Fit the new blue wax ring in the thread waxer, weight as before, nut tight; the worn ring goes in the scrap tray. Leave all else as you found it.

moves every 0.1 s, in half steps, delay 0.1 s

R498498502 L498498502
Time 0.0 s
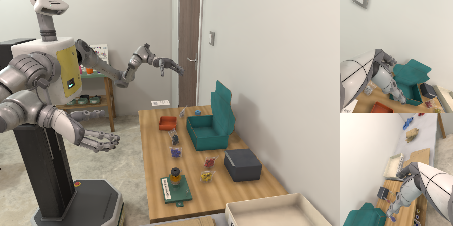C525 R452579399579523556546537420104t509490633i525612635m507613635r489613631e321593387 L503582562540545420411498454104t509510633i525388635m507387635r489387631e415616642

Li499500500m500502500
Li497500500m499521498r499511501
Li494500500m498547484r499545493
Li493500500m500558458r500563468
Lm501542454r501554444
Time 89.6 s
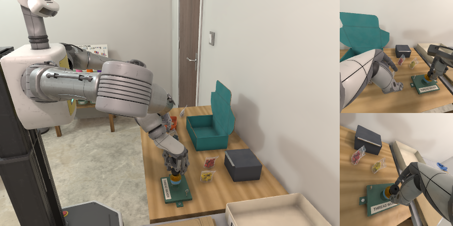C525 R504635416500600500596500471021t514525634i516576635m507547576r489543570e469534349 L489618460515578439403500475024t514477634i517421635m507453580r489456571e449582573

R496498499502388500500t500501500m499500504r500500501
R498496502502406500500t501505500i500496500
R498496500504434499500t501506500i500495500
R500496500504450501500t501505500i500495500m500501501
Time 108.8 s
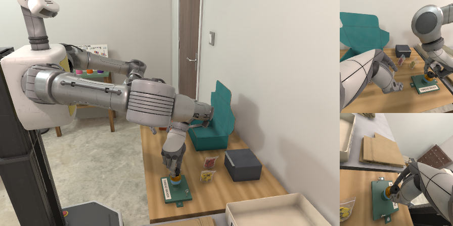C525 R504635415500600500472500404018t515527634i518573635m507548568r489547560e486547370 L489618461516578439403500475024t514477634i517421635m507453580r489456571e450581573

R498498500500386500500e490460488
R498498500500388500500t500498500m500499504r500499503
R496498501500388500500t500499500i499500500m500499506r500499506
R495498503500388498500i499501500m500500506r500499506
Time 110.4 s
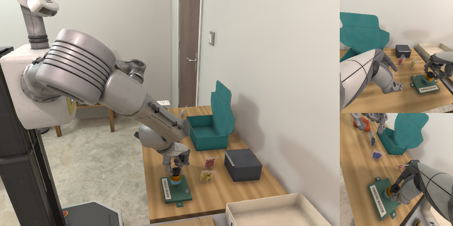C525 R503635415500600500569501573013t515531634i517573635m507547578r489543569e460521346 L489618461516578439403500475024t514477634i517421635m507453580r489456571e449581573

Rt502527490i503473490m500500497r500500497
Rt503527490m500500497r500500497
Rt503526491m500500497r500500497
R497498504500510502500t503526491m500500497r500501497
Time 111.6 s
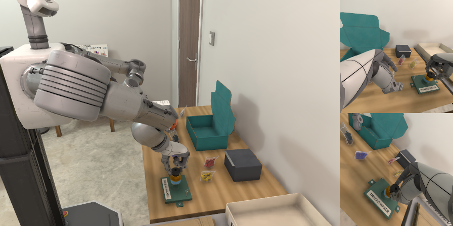C525 R503635415499600500596501528013t515531634i516572635m507548568r489546560e461532343 L489618461516578439403500475024t514477634i517421635m507453580r489456571e449581573

R500498500498612500500t502525492i504476492e584532566
R500496500498614500500t502525492m500501500
R498496500498614500500t502525492
R498498500496612499500t503525492i504478493e570528580
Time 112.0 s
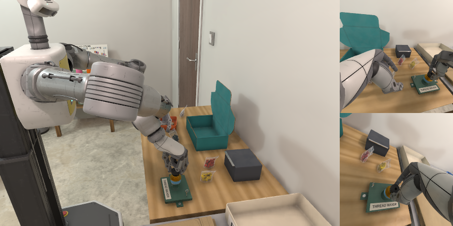C525 R504635416500600502586501448014t515530634i516571635m507549568r489547560e477539357 L489618461516578439403500475024t514477634i517421635m507453580r489456571e450581573

R498498500496612501500t502524492i503480493
R498496500498614502500t502523493i503481494
R498498500500614502500t502522493i502482494e528534541
R498498500500614502500t502522493i503482494
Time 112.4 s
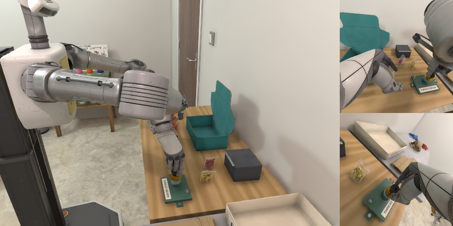C525 R504635415501600501519501402014t515530634i516571635m507549568r489547560e485546368 L489618461516578439403500475024t514477634i517421635m507453580r489456571e449581573

R498496500500614502500t502522493
R498498500500614502500t501512497i502490497
R498498502500612502500t500501500i500499500
R498496502502572502500t500499500i500501500
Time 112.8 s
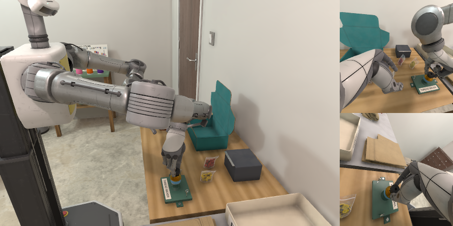C525 R504635415500600500440500420014t515529634i516571635m507549568r489547560e486553368 L489618460516578439403500475024t514477634i517421635m507453580r489456571e449581573

R498496500502484500500
R498498502502416500500t500499500
R497498506500390500500i500501500e509470518 Le500502502
R497498504500386500500t500497500i500504500
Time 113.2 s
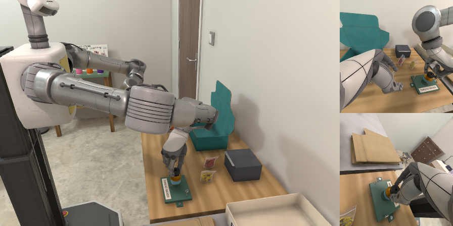C525 R504635415500600501457501410018t515527634i516573635m507549568r489547560e486550369 L489618460516578439403500475024t514477634i517421635m507453580r489456571e449581573

R498496502500386500500i500504500
R496496499500388500500
R496498499500388498500m500499505r500498505
R496498501500388498500m500499506e466460458
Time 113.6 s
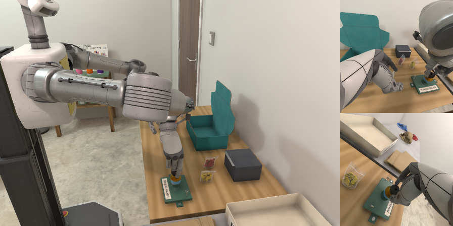C525 R504635415499600501538501408022t514524634i516577635m507549568r489547560e483543364 L489618460515578439403500475024t514477634i517421635m507453580r489456571e449581573

R497496504500388498500t500501500m500500506r500499506
R498496502500388500500m500500506r500499506
R496498499500388500500m500500502r500499505
R496498499502386500500m500500502r500499504
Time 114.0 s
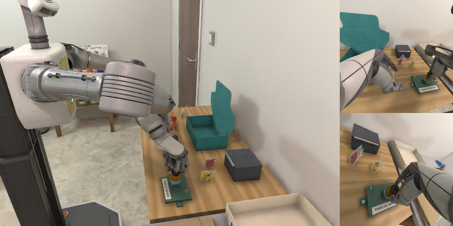C525 R504635416499600500594500466021t514525634i516577635m507548576r489544568e471535351 L489618461515578439403500475024t514477634i517421635m507453580r489456571e449581573

R496498499502386500500m500500502e419468438
R496496499502400498500t501504500i500497500m500499504
R498496500504426499500t501505500i500495500
R500496500504446501500t501505500
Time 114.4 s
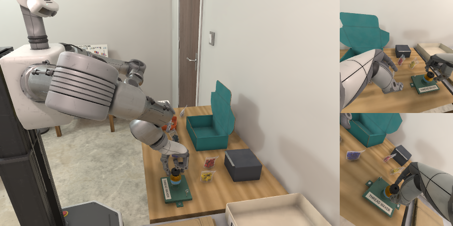C525 R503635415500600499591500542018t515527634i516576635m507547579r489544571e457529341 L489618460516578439403500475024t514477634i517421635m507453580r489456571e449581573

R500498502504454503500t500501500i500499500e501478506
R495498503504454503500t500509498i501490498m500500499r500500499
R500498502502476500500t502519494i503480494m500500497r500500497
R502498498502512498500t502527490i504472490m500500496
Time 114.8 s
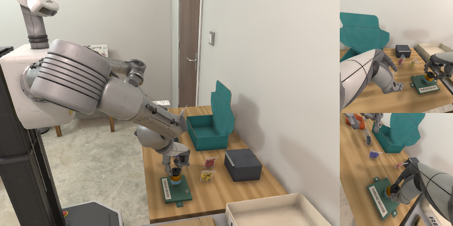C525 R503635415499600500572501570013t515531634i516574635m507547579r489544571e458524343 L489618460515578439403500475024t514477634i517421635m507453580r489456571e449581573

R500498500500534498500t503526490i504475491r500500497
R500496500500540500500t503527491i504474491m500500497r500500497
R502496500500542500500t502527491m500500497r500500497
R500496500500544500500t502527491m500500497r500500497
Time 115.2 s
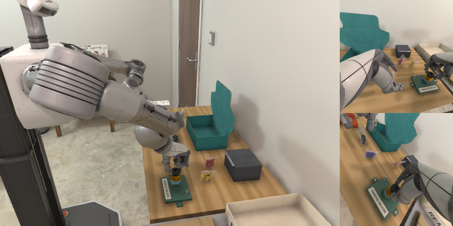C525 R503635415499600500585501552012t515531634i518572635m507547575r489544567e457529341 L489618460516578439403500475024t514477634i517421635m507453580r489456571e449581573

R500496500498566500500t503528490m500500497r500501497e533518522
R500498500498594500500t503528490m500500497r500501497
R500496500498610498500t503528490m500500497r500501497e579530560
R500498500498614498500t503527490m500500497
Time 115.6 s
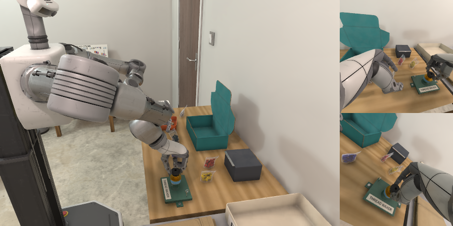C525 R503635416499600501600501499012t515531634i518572635m507547571r489545563e467534347 L489618461516578439403500475024t514477634i517421635m507453580r489456571e449581573

R500498500498614500500t503527490m500501498r500501498
R500496500498614502500t503527491i502477492m500501498e572538579
R498496500498614502500t503527491i502478492m500501499r499501499
R498496500498614502500t503526491i502479492m500501499
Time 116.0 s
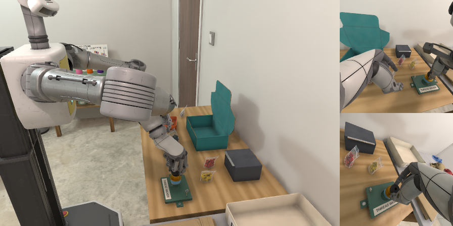C525 R504635416500600502566501425013t515530634i517570635m507548568r489546560e481542362 L489618461516578439403500475024t514477634i517421635m507453580r489456571e449581573

R496498499498614502500t503525492i503481494
R496496499498614502500t503524493i503482494e524532536
R496496499499614504500t503523493e518520529
R496496499500614502500t502519495i502486496e508512513
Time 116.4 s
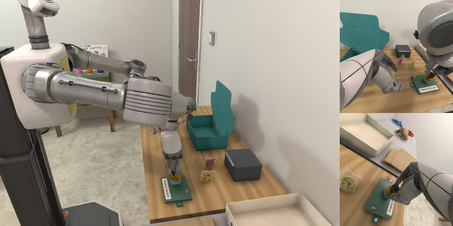C525 R504635415501600500488500401014t515530634i516571635m507549568r488546560e486549369 L489618460516578439403500475024t514477634i517421635m507453580r489456571e449581573

R496496501500614502500t501507499i501494499
R498496502502604502500t500500499i500501500
R498496502502530500500t500499500
R498498502502444500500e508482513
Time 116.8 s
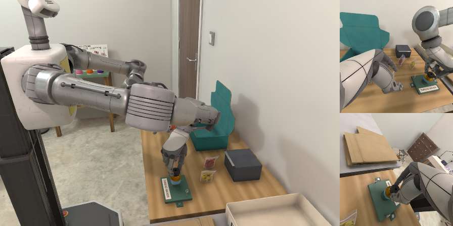C525 R504635415500600500424500435016t515528634i516572635m507549568r488546560e486552368 L490618460516578439403500475024t514477634i517421635m507453580r489456571e450581573

R497498504500398500500t500500499i500501500
R497496506500388500500t500499500i500503500
R497498504500386500500t500497500i500504500
R498498500500386500500
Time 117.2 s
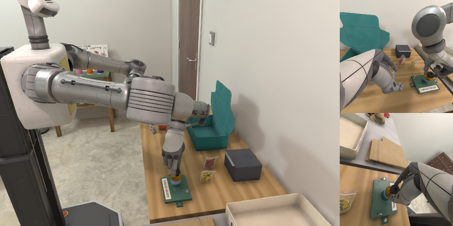C525 R504635416500600501487501401019t515526634i516574635m507549568r488546560e486546369 L489618461516578439403500475024t514477634i517421635m507453580r489456571e449581573

R496498499500388500500i500501500m500499502r500499502e482460475
R496496501500388500500m500499506r500499505
R496496501500388498500t500501500r501499506
R496498501500388498500m500500507r501499506
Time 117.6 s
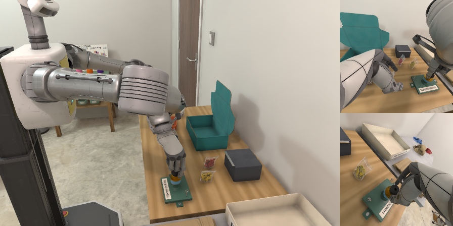C525 R504635415500600500565501424022t514524634i516576635m507548571r489545563e480538361 L489618460515578439403500475024t514477634i517421635m507453580r489456571e449581573

R498498502500388500500m499500506r500499505
R498498502500388500500m500500502r500499505e423462425
R496498499502388500500m500500502r500499503
R496498499502390500500t500502500m500500503
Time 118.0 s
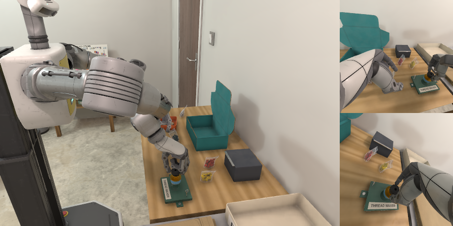C525 R504635416499600499600501497021t514525634i516576635m507547577r489544570e465531346 L489618460515578439403500475024t514477634i517421635m507453580r489456571e449581573

R496496499504410499500t501505500i500496500
R498496500504436501500t501505500e474478486
R498498500504450501500t501505500i500496500
R497498504504452503500t500504499i500496499
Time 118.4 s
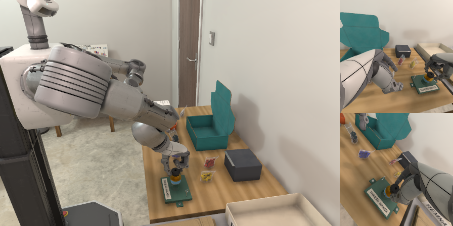C525 R503635415500600499584501555016t515529634i516575635m507547580r489543571e457526342 L489618460516578439403500475024t514477634i517421635m507453580r489456571e449581573

R500496502502460500500t501514496i502485496m500500497r500500498
R504494499502480498500t502523492i504475492r500500497
Rt502526491i504474491m500500496r500500497
Rt502527491i503473491m500500497r500500497
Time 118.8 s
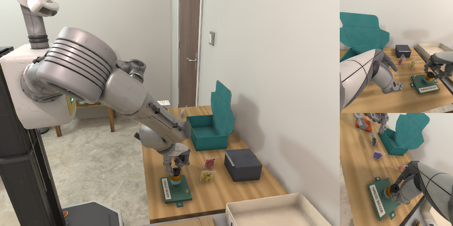C525 R503635415500600500568500573012t515531634i517573635m507547577r489543569e459521345 L489618461516578439403500475024t514477634i517421635m507453580r489456571e449581573

Rt502526491m500500497r500500497
R499498504500506500500t502526491m500500497r500500497
R498498502500520500500t502526491m500500497r500501497
R498498500500532500500t502525491i504476491m500500497r500501497
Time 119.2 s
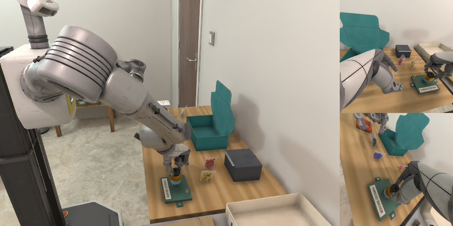C525 R503635416500600500570500571012t515531634i516572635m507547573r489543565e458524343 L489618460516578439403500475024t514477634i517421635m507453580r489456571e449581573

R500498500500538500500t502523492i504477492m500500497r500501497
R500498500500540500500t502522493i504478493m500500497r500501497
R500498500500538500500t502522493i504479493m500500497
R500498500500544500500t501523493i503478493m500501498r500501499
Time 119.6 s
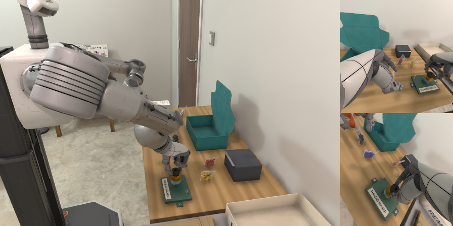C525 R503635415499600500587500549012t515531634i517572635m507547570r489545561e457529341 L489618461516578439403500475024t514477634i517421635m507453580r489456571e449581573

R500498500498572500500t502524492i503478492r500502499
R500498500498598500500t502525491i503476491m500501499
R500498500498610498500t502525491i503477492e581532562
R500498500498614500500t502527490i502476491
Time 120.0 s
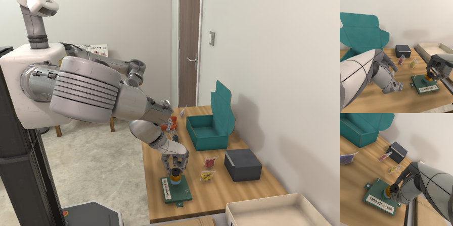C525 R504635415499600501600501495013t515530634i518571635m507549568r489547560e468535348 L489618461516578439403500475024t514477634i517421635m507453580r489456571e449581573

R498496502498614500500t503529490
R498498502498614502500t503530490e575532587
R498498500498614502500t503529490i504477492
R501496504498616502500t503529490i504478492
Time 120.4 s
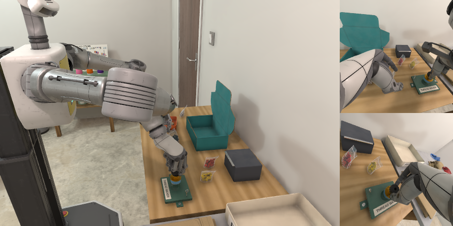C525 R503635415500600502563501423014t515529634i516570634m507549567r489547560e482541363 L489618460516578439403500475024t514477634i517421635m507453580r489456571e450581573

R499498504498616502500t503529490i504479493e534538550
R498498502498614502500t503528491
R496498501500614502500t503530490i502477492
R498498502500616502500t502521494i501484495
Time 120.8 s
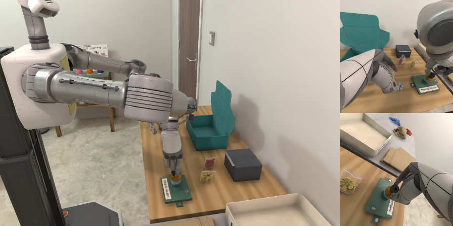C525 R504635415501600500485500401014t515529634i519571635m507549567r489547560e486549369 L490618461516578439403500475024t514477634i517421635m507453580r489456571e450581573

R496500501502616502500t501506499i500495499
R491498503502594502500t500499500i501500500
R495498503502512500500t500499500e502500502
R497498504502432500500t500500499i500501500
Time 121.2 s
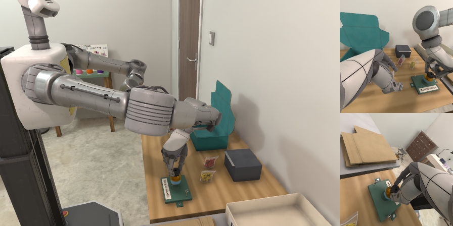C525 R504635415500600500425500434016t515527635i519571635m507549567r489547560e485553368 L489618460516578439403500475024t514477634i517421635m507453580r489456571e449581573

R497498504500394500500t500500499i499501500
R497500504500386500500t500498500i500503500
R498498502500386500500i500503500
R498496500500386500500t500501500i498502500m500498513r500496511e488460484
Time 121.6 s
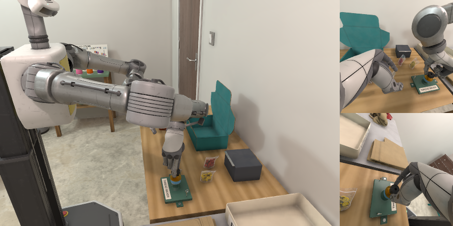C525 R504635415500600500491500400019t515526634i518574635m507549567r489547560e486547368 L489618461515578439403500475024t514477634i517421635m507453580r489456571e449581573

R498496500500386498500t501505500i498502500
R497496504500408498500
R496496501500490500500t500507499i500495499m500501502
R498498500500570500500t501516496i502483496m500500498r500501498
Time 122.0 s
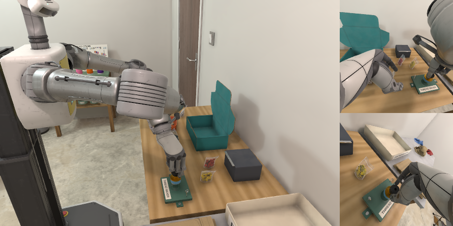C525 R504635415500600501557500418017t515528634i516577635m507546580r489543571e483542364 L489618460516578439403500475024t514477634i517421635m507453580r489456571e449581573

R500500502500606500500t502526491i503474492m500500496r500500497
R502500502500614500500t502528490i503477492r500500497e520532530
R498500500500616502500t503529490i504476492m500500497r500500497
R496498501500612502500t503528490m500500497r500500497
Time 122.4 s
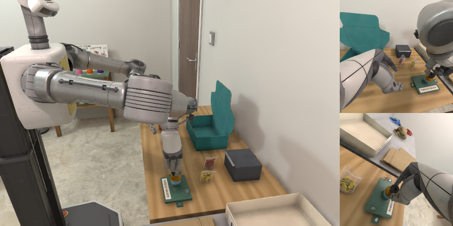C525 R504635415500600501485501401013t515529634i517571634m507547576r489543568e486549369 L490618461515578439403500475024t514477634i517421635m507453580r489456571e450581573

R494498501500592502500t503528491m500500497r500500497
R493498503500566500500t503528490m500500497r500501497
R489498504502536500500t503527491m500500497r500501497
R489496508502514502500t503527490i499480492m500500497r500501497
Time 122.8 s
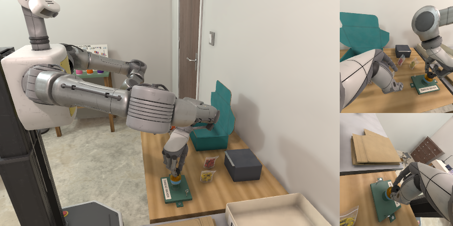C525 R505635414501600500433500425009t515531634i521567634m507547573r489544564e486552368 L490618460515578439403500475024t514477634i517421635m507453580r489456571e450581573

Rt503527490m500500497
R489498508t504527490m500501497r500501498
R489498508500508500500t504527490
R491498509500526500500t504527491m500501499r500502499
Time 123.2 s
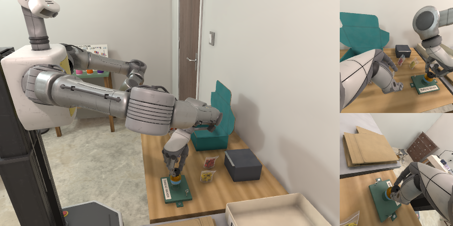C525 R505635414500600500431500427011t515531634i518569634m507547569r489545561e486553368 L490618460515578439403500475024t514477634i517421635m507453580r489456571e450581573

R491498507502540500500t504526491m500501499
R491498507502530500500
hold
Rt504527491i502480493
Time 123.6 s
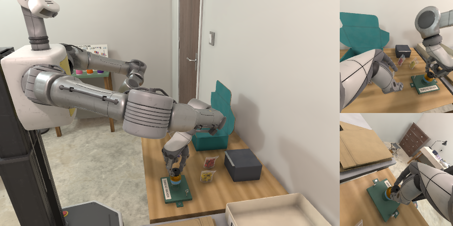C525 R504635414501600500419500441013t515530634i518569634m507548568r489547560e485554366 L489618460516578439403500475024t514477634i517421635m507453580r489456571e449581573

hold
Rt503519494i501485495
R493496507t501506499i500495499
Rt500499500i499500500
Ri499501500
R495492507t500500499
